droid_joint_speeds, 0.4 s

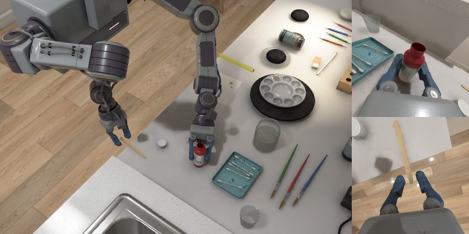R joints 105 -11 44 137 62 35 58, 239 -110 7, 37 -4 -93, -11 -99 0, 24. L joints 68 19 61 71 -27 -6 80, 488 -47 45, 46 -86 -21, -88 -47 0, 28. Torso joints 495. Base. Camera 841 -645 1025, -38 53 -76, 81 59 0

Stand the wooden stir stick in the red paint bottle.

[0.00, 0.00, 0.00, 0.00, 0.00, 0.00, 0.00, 0.88, 0.00, 0.00, 0.00, 0.00, 0.00, 0.00, 0.00, 0.99, 0.000, 0.000, 0.000, 0.000]
